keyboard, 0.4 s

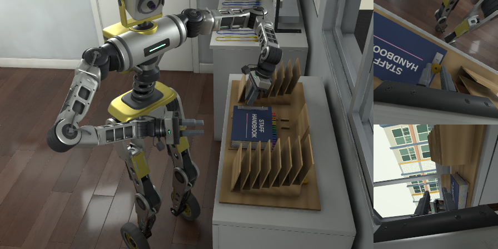R 1 874 1086, 100 1 -4, -1 100 -9, 30. L 202 927 1314, -37 93 -5, -12 0 99, 23. Base. Camera 1894, -3 62 78, 100 5 0

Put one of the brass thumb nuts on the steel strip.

L> a17 f2 s1 x23
